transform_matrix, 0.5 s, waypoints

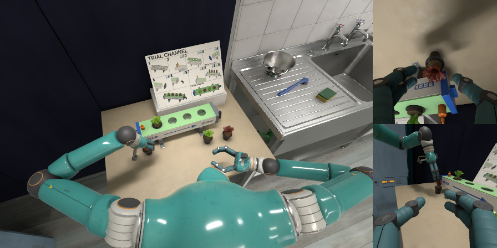R 289 -69 156, 28 96 -6, 95 -27 14, 34, tips 0 -26 145, 12 25 146, -12 25 147. L 392 271 126, 32 -4 -95, 13 99 0, 63, tips 0 41 145, 12 -40 147, -12 -40 147. Base. Camera -73 67 933, 59 -2 -81, -6 -100 -2
right matrix: -0.115 0.954 0.277 0.289 0.090 -0.268 0.959 -0.069 0.989 0.135 -0.055 0.156; gripper: 0.034; thumb: 0.000 -0.026 0.145; index: 0.012 0.025 0.146; middle: -0.012 0.025 0.147
left matrix: -0.938 0.135 0.319 0.392 0.127 0.991 -0.044 0.271 -0.323 -0.001 -0.947 0.126; gripper: 0.063; thumb: 0.000 0.041 0.145; index: 0.012 -0.040 0.147; middle: -0.012 -0.040 0.147
base: 0.000 0.000 0.000

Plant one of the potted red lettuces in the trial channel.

right matrix: -0.115 0.954 0.278 0.290 0.091 -0.268 0.959 -0.069 0.989 0.136 -0.056 0.156; gripper: 0.033; index: 0.012 0.024 0.146
left matrix: -0.937 0.129 0.324 0.415 0.122 0.992 -0.042 0.268 -0.326 0.000 -0.945 0.067; gripper: 0.064
